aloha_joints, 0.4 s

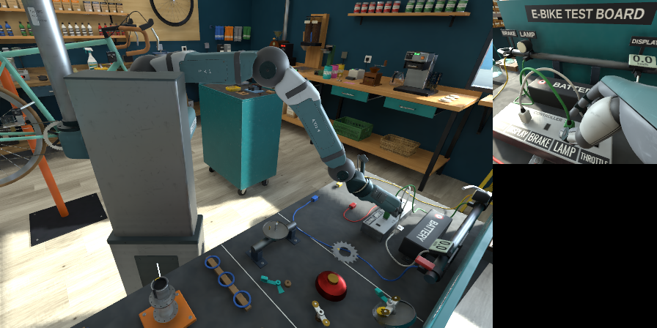R joints 103 77 69 -19 55, -71 -741 82, 38 -52 -76, -80 -60 0, 12, tips 15 27 124, 15 66 125, 6 42 72. Torso joints 857. Base. Camera -691 -252 597, 87 -3 -49, -2 -100 2
[1.794, 1.337, 1.206, -0.323, 0.954, 0.12, 0.015, 0.027, 0.124, 0.015, 0.066, 0.125, 0.006, 0.042, 0.072, 0.857, 0.000, 0.000, 0.000]

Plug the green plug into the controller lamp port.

[1.795, 1.332, 1.202, -0.309, 0.958, 0.05, 0.015, 0.034, 0.124, 0.015, 0.061, 0.125, 0.006, 0.043, 0.074, 0.857, 0.000, 0.000, 0.000]
